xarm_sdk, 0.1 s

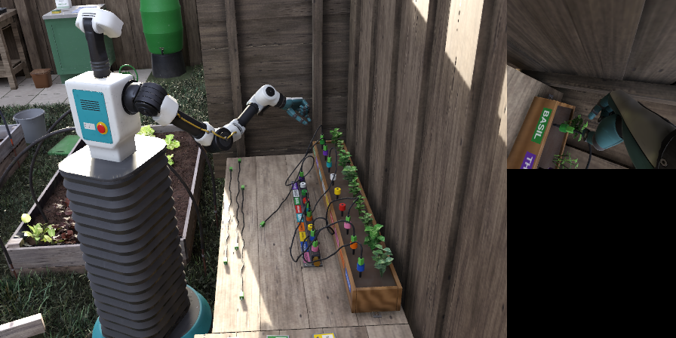R 573 -576 200, -8 -76 -65, 99 -10 0, 11, tips 15 29 124, 15 65 125, 6 44 74, -10 40 66, -21 40 59. Base. Camera -1388 -1251 1066, 80 38 -47, 41 -91 -6
arm.set_servo_cartesian([572.6, -576.5, 199.9, 179.6, 49.7, 83.8])
arm.set_gripper_position(96)
arm.move_thumb(14.8, 28.6, 124.1)
arm.move_index(15.3, 65.2, 125.0)
arm.move_middle(6.1, 43.7, 73.7)
arm.move_ring(-9.7, 40.5, 65.9)
arm.move_little(-21.3, 39.5, 58.6)
base.move(0.0, 0.0, 0.0)

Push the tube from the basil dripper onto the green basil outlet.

arm.set_servo_cartesian([544.5, -542.0, 209.0, 179.4, 47.8, 83.3])
arm.set_gripper_position(91)
arm.move_thumb(14.8, 28.7, 124.1)
arm.move_index(15.2, 65.2, 125.2)
arm.move_middle(6.1, 43.7, 73.9)
arm.move_ring(-9.7, 40.5, 66.5)
arm.move_little(-21.5, 39.5, 59.4)
